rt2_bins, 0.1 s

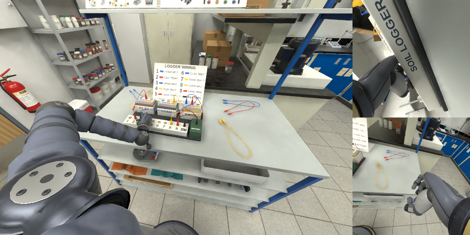R 498 -301 300, 0 35 -94, 100 0 0, 15, tips 17 26 106, 17 68 108, 6 44 74, -9 40 66, -22 39 60. L 480 531 58, 20 95 -24, -98 19 -6, 0, tips 13 -39 105, 18 -59 108, 6 -45 62, -10 -43 56, -22 -42 51. Base. Head 31 42. Camera 120 41 570, 64 38 -67, 52 -86 0

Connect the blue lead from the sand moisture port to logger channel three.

0 128 128 128 128 128 128 215 128 128 128 128 128 128 128 128 128 128 128 128 128 128 128 127 128 128 128 128 128 254 128 128 128 128 128 128 128 128 128 128 128 128 128 128 128 128 128 128 128 128
